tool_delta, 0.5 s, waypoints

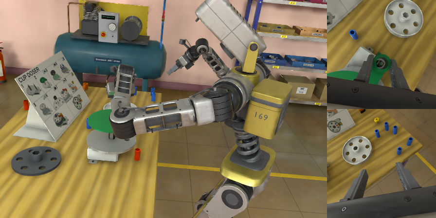R 94 518 1525, -60 74 30, 44 0 90, 60. L -150 590 1243, -19 85 49, 93 0 37, 33. Base. Camera 761, 4 44 90, 100 -9 0

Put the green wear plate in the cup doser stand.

R500499499499500501500 L482500528501499499490 B500500500
